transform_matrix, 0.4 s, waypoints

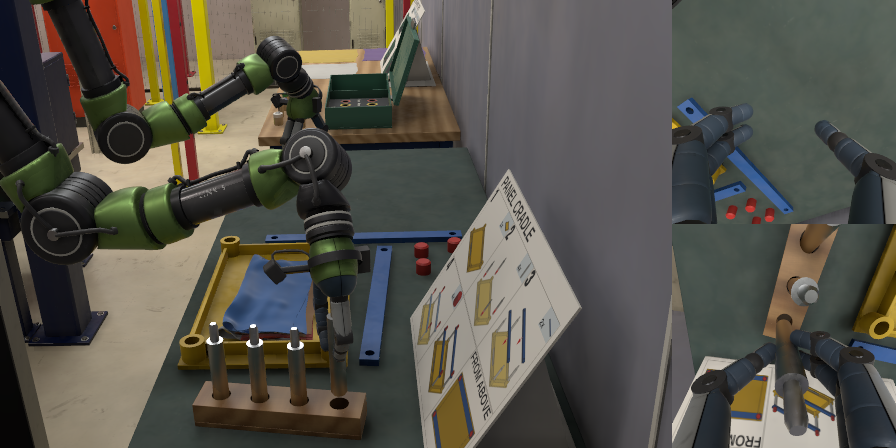R 600 -306 129, 0 0 -100, -27 96 0, 12, tips 0 -14 145, 12 14 147, -12 14 147. L 490 456 132, 0 0 -100, 56 83 -1, 60, tips 0 39 145, 12 -38 146, -12 -38 147. Base. Camera 671 -1145 668, -7 91 -40, 100 6 -4
right matrix: -0.964 -0.268 0.002 0.600 -0.268 0.964 0.000 -0.306 -0.002 -0.001 -1.000 0.129; gripper: 0.012; thumb: 0.000 -0.014 0.145; index: 0.012 0.014 0.147; middle: -0.012 0.014 0.147
left matrix: -0.826 0.564 -0.003 0.490 0.564 0.826 -0.004 0.456 0.000 -0.005 -1.000 0.132; gripper: 0.060; thumb: 0.000 0.039 0.145; index: 0.012 -0.038 0.146; middle: -0.012 -0.038 0.147
base: 0.000 0.000 0.000

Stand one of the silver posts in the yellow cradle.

right matrix: -0.948 -0.319 0.001 0.596 -0.319 0.948 -0.001 -0.279 -0.001 -0.001 -1.000 0.150; gripper: 0.000; thumb: 0.000 0.000 0.138; index: 0.012 0.001 0.142; middle: -0.012 0.002 0.142
left gripper: 0.061; thumb: 0.000 0.040 0.146; index: 0.012 -0.039 0.146; middle: -0.012 -0.039 0.147
